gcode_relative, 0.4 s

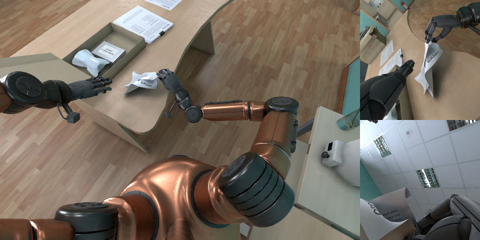R 521 -58 861, 87 40 -28, 25 12 96, 0, tips 14 31 105, 16 43 105, 3 40 106, -10 37 102. L 390 170 939, 1 0 -100, -79 61 0, 25, tips 47 -87 62, 23 -121 81, 4 -129 86, -15 -122 82. Camera 41 -16 1401, 43 -12 -90, -26 -97 0

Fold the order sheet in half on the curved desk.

T1 G91 G1 X-18.2 Y-13.8 Z-36.2
